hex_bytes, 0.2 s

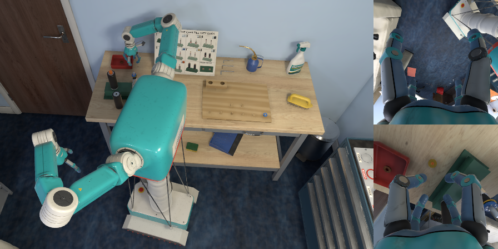R -310 1387 1439, 0 100 -1, -25 -1 -97, 48, tips 0 -30 123, 30 0 123, 0 31 123, -31 0 123. L -488 1160 570, -1 100 -1, 25 1 97, 126, tips 0 73 123, 73 0 123, 0 -73 123, -73 0 123. Base. Camera 1552, 2 83 56, 100 -3 0

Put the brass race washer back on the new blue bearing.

7D57A7A458008008009FD800800800800800800800800800800800800800800800800800800000800800800800800800800800800800800800800800800
